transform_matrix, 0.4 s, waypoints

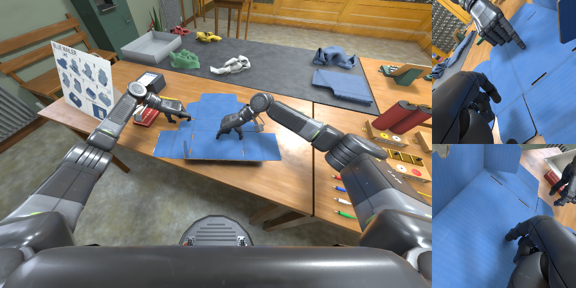R 495 -57 14, 0 3 -100, 2 100 3, 67, tips 16 -11 123, 15 98 126, 6 44 74, -10 40 66, -21 39 60. L 576 166 33, 13 -25 -96, 5 97 -24, 36, tips 15 -12 112, 15 -82 113, 6 -44 74, -10 -40 66, -21 -39 60. Base. Head 0 53. Camera 86 0 548, 57 0 -82, 0 -100 0
right matrix: -1.000 0.023 0.001 0.495 0.023 0.999 0.025 -0.057 0.000 0.025 -1.000 0.014; gripper: 0.067; thumb: 0.016 -0.011 0.123; index: 0.015 0.098 0.126; middle: 0.006 0.044 0.074; ring: -0.010 0.040 0.066; little: -0.021 0.039 0.060
left matrix: -0.990 0.053 0.129 0.576 0.020 0.969 -0.247 0.166 -0.138 -0.242 -0.960 0.033; gripper: 0.036; thumb: 0.015 -0.012 0.112; index: 0.015 -0.082 0.113; middle: 0.006 -0.044 0.074; ring: -0.010 -0.040 0.066; little: -0.021 -0.039 0.060
base: 0.000 0.000 0.000
head: 0.002 0.919

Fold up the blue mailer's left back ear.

right matrix: -1.000 0.030 -0.005 0.493 0.030 1.000 0.003 -0.058 0.005 0.003 -1.000 0.003; gripper: 0.052; thumb: 0.019 -0.007 0.123; index: 0.014 0.092 0.127; middle: 0.006 0.043 0.075
left matrix: -0.990 0.061 0.126 0.577 0.028 0.968 -0.248 0.164 -0.137 -0.242 -0.961 0.009; middle: 0.006 -0.043 0.075
base: 0.000 0.000 -0.001
head: 0.004 0.917
